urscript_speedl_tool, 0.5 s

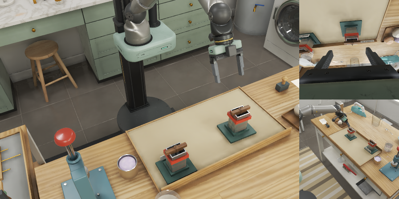R 252 660 816, 17 88 -44, 92 2 39, 92. Base. Camera 898, -4 68 73, 100 6 0

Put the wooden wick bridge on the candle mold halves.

speedl(in_tool([0.018, -0.005, -0.021, 0.00, 0.00, 0.00]), a=5)
rq_move(42)
set_base([0.000, 0.000, 0.000])
